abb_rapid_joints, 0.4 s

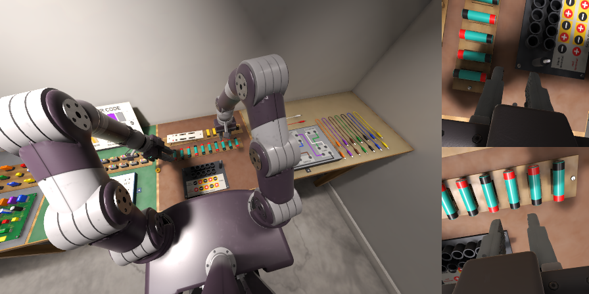R joints -9 35 -2 114 -1 34 8, 438 -130 116, -1 -1 -100, 2 -100 1, 30. L joints 11 13 23 116 44 43 -136, 370 141 143, 0 -48 -88, -100 -1 1, 29. Torso joints 728. Base. Camera 9 -14 738, 51 -11 -85, -22 -98 0
T_ROB_R: MoveAbsJ [-9.1,34.6,-2.2,114.0,-0.9,33.9,8.4], vmax, fine, tool0;
T_ROB_R: g_MoveTo 29.9;
T_ROB_L: MoveAbsJ [10.6,13.0,23.1,115.9,43.6,42.8,-136.5], vmax, fine, tool0;
T_ROB_L: g_MoveTo 28.9;
Set_torso [727.5];
Set_base [0.0,0.0,0.0];

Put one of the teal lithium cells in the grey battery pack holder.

T_ROB_R: MoveAbsJ [-18.1,42.0,-1.5,106.4,0.1,33.2,16.6], vmax, fine, tool0;
Set_base [-0.1,-0.2,0.0];
